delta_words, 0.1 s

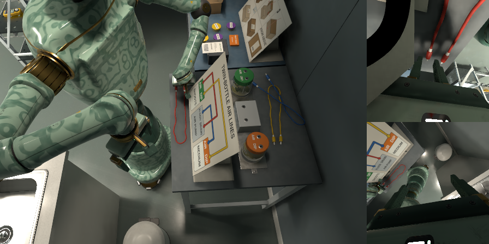R -161 638 251, 0 100 0, -45 0 -89, 110. L -44 1056 773, 0 92 39, -100 0 0, 28. Base. Camera 1959, -4 89 46, 100 5 0

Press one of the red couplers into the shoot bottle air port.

R right 0 L down 21 away 1 tipaway 0 B500500500
